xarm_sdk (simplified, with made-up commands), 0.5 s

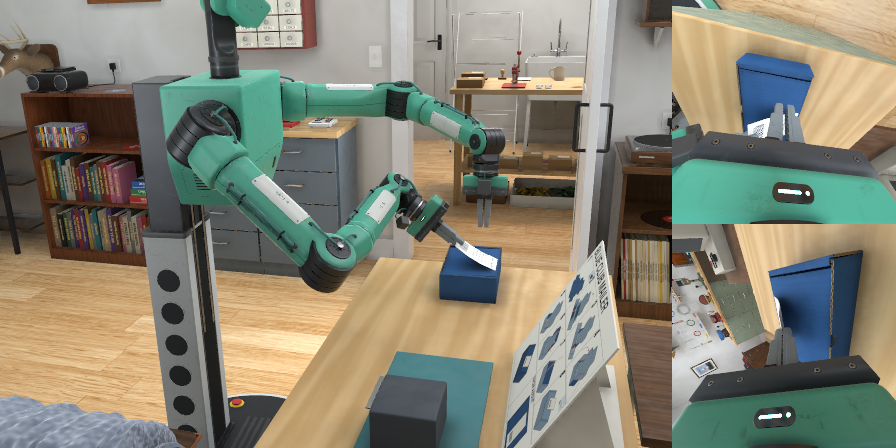R 635 -11 953, 80 -7 -60, -60 5 -80, 0. L 696 81 975, -1 -18 -98, 100 -8 0, 5. Base. Camera 686 -1646 1563, -20 92 -32, 98 20 -4
right.set_servo_cartesian([635.1, -11.1, 952.5, -127.0, -0.2, -94.7])
right.set_gripper_position(0)
left.set_servo_cartesian([695.7, 80.7, 974.5, 179.9, 10.5, 85.6])
left.set_gripper_position(36)
base.move(0.0, 0.0, 0.0)

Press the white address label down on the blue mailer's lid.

right.set_servo_cartesian([625.6, -11.9, 923.9, -129.9, -0.1, -94.6])
left.set_servo_cartesian([705.7, -13.3, 925.4, 180.0, 4.1, 85.6])
left.set_gripper_position(0)
base.move(0.0, -0.1, 0.0)
